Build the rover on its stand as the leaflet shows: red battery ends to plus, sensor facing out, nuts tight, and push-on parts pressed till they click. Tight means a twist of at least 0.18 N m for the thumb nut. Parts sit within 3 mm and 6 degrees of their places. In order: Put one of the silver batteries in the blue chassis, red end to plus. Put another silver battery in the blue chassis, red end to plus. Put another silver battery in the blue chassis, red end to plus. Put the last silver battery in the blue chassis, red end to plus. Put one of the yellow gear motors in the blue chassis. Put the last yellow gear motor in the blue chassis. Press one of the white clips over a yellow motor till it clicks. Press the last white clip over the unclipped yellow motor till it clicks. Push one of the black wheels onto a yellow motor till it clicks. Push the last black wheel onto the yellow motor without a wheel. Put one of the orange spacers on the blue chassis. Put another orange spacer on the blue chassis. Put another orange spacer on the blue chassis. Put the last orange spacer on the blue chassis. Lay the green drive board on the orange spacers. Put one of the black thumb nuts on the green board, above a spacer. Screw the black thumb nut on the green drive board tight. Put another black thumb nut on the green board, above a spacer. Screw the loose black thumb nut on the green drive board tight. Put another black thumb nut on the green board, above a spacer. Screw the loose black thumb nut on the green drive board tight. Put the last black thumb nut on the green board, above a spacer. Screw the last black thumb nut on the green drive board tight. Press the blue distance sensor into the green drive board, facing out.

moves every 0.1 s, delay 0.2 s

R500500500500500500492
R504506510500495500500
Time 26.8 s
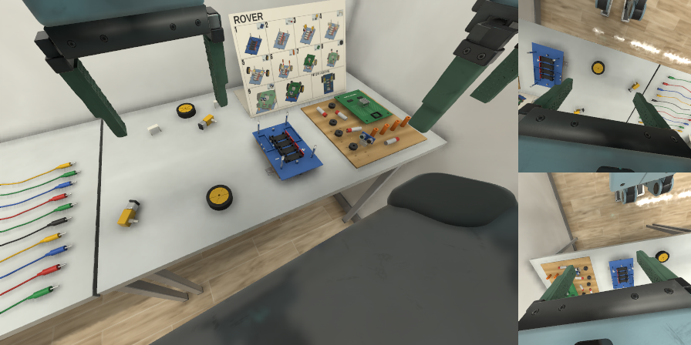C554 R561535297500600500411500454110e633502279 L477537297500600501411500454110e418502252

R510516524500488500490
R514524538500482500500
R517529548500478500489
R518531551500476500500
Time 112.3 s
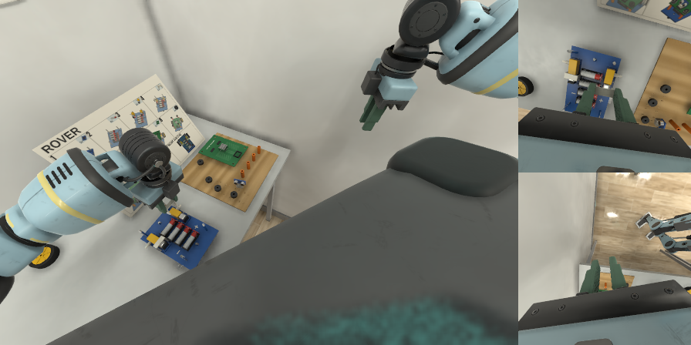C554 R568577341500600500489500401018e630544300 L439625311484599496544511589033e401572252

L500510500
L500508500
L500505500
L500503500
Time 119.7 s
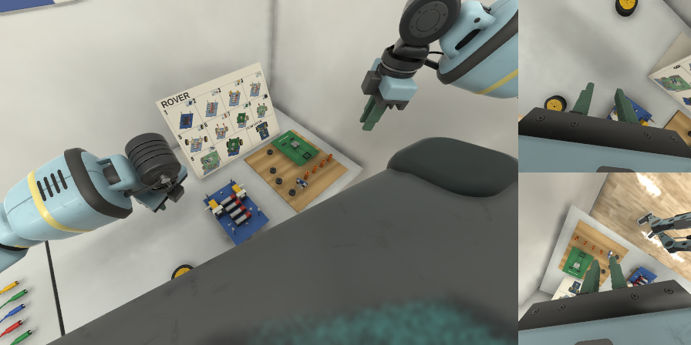C554 R568577341500600500489500401018e630544300 L441616310471594515545500589039e398566252

L473507522503515505511
L463509531505519506500
L458510536506522507506
L455511538507524507500
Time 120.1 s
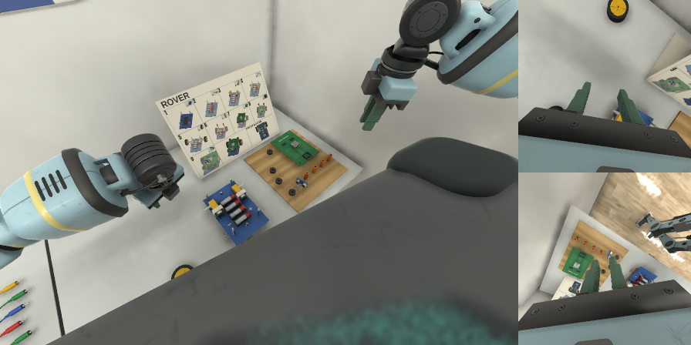C554 R568577341500600500489500401018e630544300 L435618315469593520555501584050e397565251

L455511538508525507509
L454512536510528506500e484498482
L454513533512530506510e482499479
L458513524513531504500
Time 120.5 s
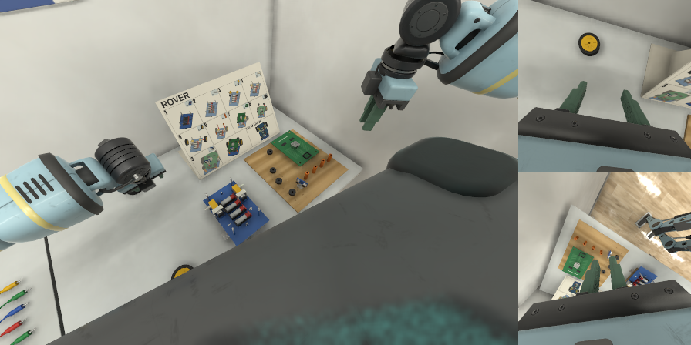C554 R568577341500600500489500401018e630544300 L416622331470587539580501560065e391564246

L463515515513532503500
L470511509512528502510
L482508503509519501500
L491504501506513500500e495494494
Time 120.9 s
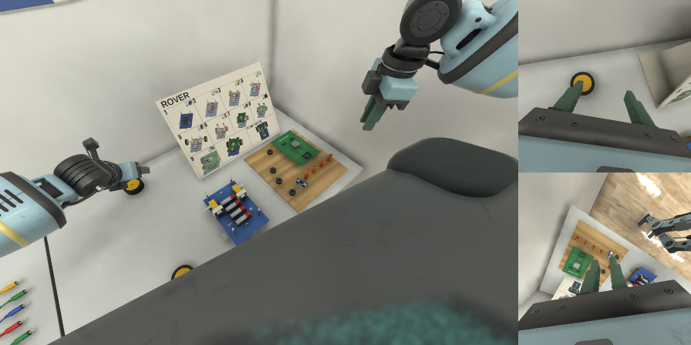C554 R569577341500600500489500401018e630544300 L398628342488577563598500518075e384564237

L494504499504510499500e497490499
L494503499504509499500e498492499
L494505498504509499500e499499498
L494505499504510500500e499506496
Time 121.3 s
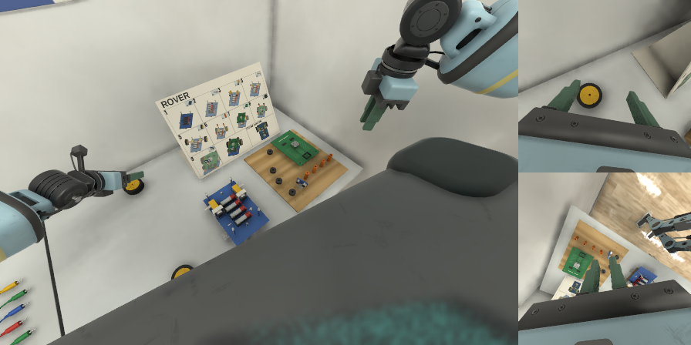C554 R568577341500600500489500401018e630544300 L392631343504570571600500494085e381562233

L493504500504510500500e500514494
L491508502503508500500e505523495
L488513504503506500500e511528499
L492517503
